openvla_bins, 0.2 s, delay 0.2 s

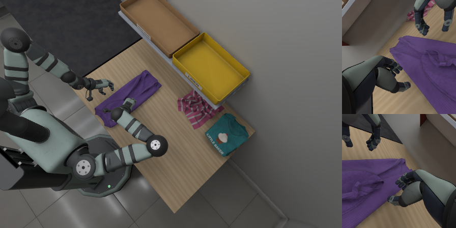R -248 -43 1127, -17 21 96, 40 -88 26, 36, tips 12 15 105, 17 63 105, 3 63 105, -11 64 102. L -371 -134 1152, 7 39 92, -80 57 -18, 36, tips 12 -15 105, 17 -63 105, 3 -64 105, -11 -64 102. Base. Camera 1963, 6 -32 -95

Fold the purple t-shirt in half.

127 127 128 128 128 128 112 128 128 128 128 128 128 128 128 128 128 128 128 128 127 129 128 128 128 114 128 128 128 128 128 128 128 128 128 128 128 128 120 145 116
